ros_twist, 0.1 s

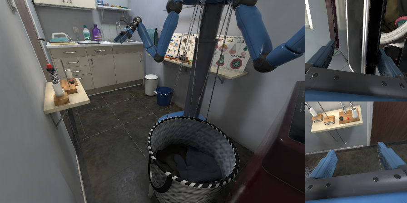R 354 -532 1054, 77 -22 -60, -28 -96 0, 94. L 388 685 1108, 27 62 -74, -30 -67 -68, 94. Base. Camera 1065 352 1135, -70 -52 -49, -61 79 2

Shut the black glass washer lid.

right_twist: {linear: {x: 0.000, y: 0.000, z: 0.000}, angular: {x: 0.00, y: 0.00, z: 0.00}}
right_gripper: {position: 0.094}
left_twist: {linear: {x: 0.020, y: -0.036, z: -0.163}, angular: {x: -0.30, y: 0.08, z: 0.01}}
left_gripper: {position: 0.094}
cmd_vel: {linear: {x: 0.001, y: 0.001}, angular: {z: -0.01}}
